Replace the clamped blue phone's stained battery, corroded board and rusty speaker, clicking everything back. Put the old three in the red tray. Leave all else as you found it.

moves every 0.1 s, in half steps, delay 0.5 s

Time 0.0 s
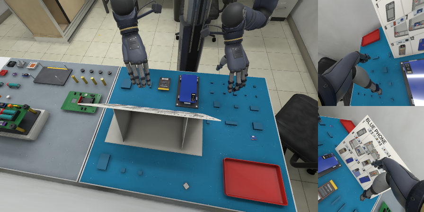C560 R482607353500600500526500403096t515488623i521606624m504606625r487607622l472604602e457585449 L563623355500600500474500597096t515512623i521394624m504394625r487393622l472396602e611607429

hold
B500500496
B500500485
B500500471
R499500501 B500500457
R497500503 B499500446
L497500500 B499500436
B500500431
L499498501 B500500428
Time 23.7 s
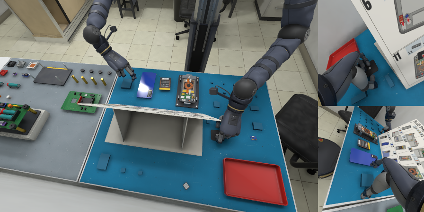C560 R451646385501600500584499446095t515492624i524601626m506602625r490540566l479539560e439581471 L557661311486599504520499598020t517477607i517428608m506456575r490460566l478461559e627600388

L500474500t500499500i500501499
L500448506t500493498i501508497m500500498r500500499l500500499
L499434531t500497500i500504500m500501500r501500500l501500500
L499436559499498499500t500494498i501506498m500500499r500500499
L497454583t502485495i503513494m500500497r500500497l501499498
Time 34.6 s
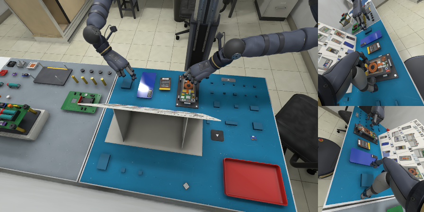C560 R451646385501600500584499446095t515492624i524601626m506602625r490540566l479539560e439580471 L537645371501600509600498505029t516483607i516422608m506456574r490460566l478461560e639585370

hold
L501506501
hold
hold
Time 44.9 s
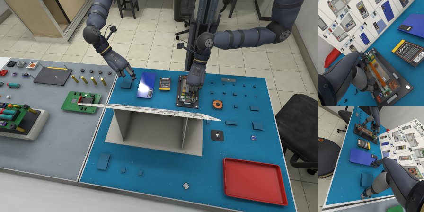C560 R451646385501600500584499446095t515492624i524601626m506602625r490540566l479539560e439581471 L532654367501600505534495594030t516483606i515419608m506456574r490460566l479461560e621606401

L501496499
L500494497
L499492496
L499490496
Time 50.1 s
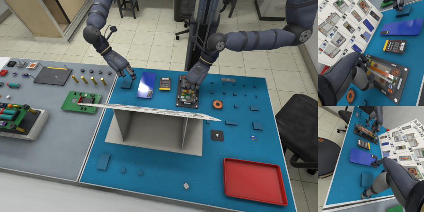C560 R451646385501600500584499446095t515492624i524601626m506602625r490540566l479539560e439580471 L532650367502600507574494567014t517474606i517432607m506456575r490460566l479460560e630600389

L499496501503536503500t500499500i500500501m500500499r501500500l501500500
L497498503503536503500t500495499i500504499m500500499r500500499l501500499e498470455
L497500503503536500500t499505502i498494503m500500502r500500501l500500501
L497500503503536500500
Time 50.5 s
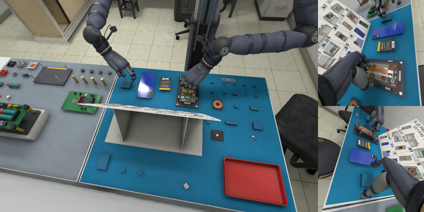C560 R451646385501600500584499446095t515492624i524601626m506602625r490540566l479539560e439580471 L532649368502600508589494545010t517471606i518436607m506456575r490460566l478461560e633595381

L496500504503536503500
L497500503503536503500i500498500
L497500503503536503500
L497502503503534503500
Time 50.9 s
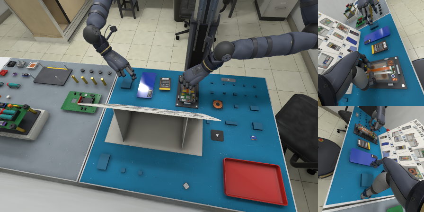C560 R451646385501600500584499446095t515492624i524601626m506602625r490540566l479539560e439580471 L531648368503600509598495519002t518466605i518440606m506457573r490460565l479461559e633589372

L499504501503534503500
L497504500503534503500
L499510501501528501500
L499514501501520501500
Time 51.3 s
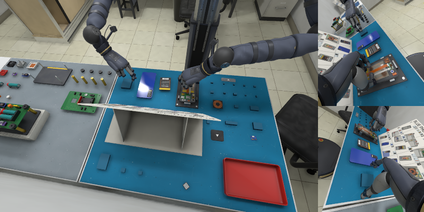C560 R451646385501600500584499446095t515492624i524601626m506602625r490540566l479539560e439580471 L531648369505599510600496491008t517470606i518437608m506457574r490460566l479461560e631584364

L499510501503512500500
L500504500
L501500501500500500500
hold
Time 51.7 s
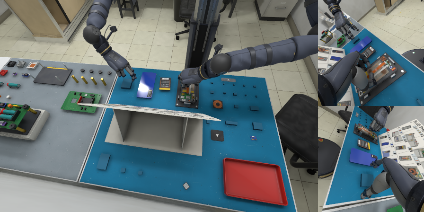C560 R451646385501600500584499446095t515492624i524601626m506602625r490540566l479539560e439580471 L530649369505599510594499466008t517470606i518436608m506457574r490460566l479461560e626581358

hold
hold
L500514503499496499500
L498528507499494499500
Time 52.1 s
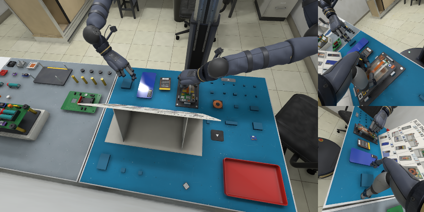C560 R451646385501600500584499446095t515492624i524601626m506602625r490540566l479539560e439580471 L530651369506599511591499459008t517470606i518436608m506457574r490460566l479461560e624581358

L498526507500496500500
L500516503500496500500
hold
Lt501500501
hold
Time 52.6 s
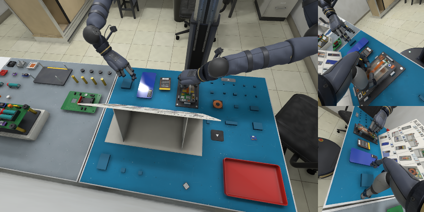C560 R451646385501600500584499446095t515492624i524601626m506602625r490540566l479539560e439580471 L530652370506599510592499461008t517470606i518436608m506457574r490460566l479461560e624581358

Li499500501
hold
hold
Lt500496501i500504501
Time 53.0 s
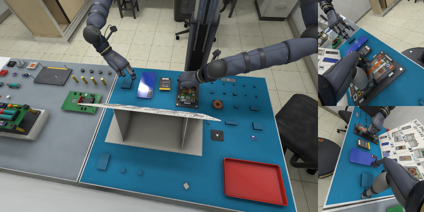C560 R451646385501600500584499446095t515492624i524601626m506602625r490540566l479539560e439580471 L530655371506599510593499463008t517470606i518436607m506457574r490460566l479461560e623583359

hold
Li500505500
Lt500497500i500505500
hold
Lt500501500i500501500
Lt500500499i500502499m500500499r500500499l500500499
Lt500499499i500503499m500500497r500500497l501500497
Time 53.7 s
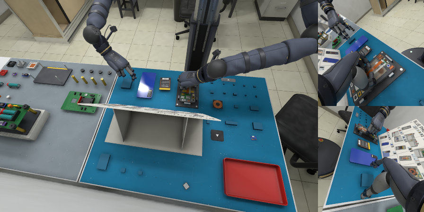C560 R451646385501600500584499446095t515492624i524601626m506602625r490540566l479539560e439580471 L530655371505599510593499463004t517467606i518439608m506457574r490460566l479461560e623583359

hold
Li500502500m500500497r500500497
Lt500498500i500502500m500500497r500500497l500500498
Lm500500497l500500498
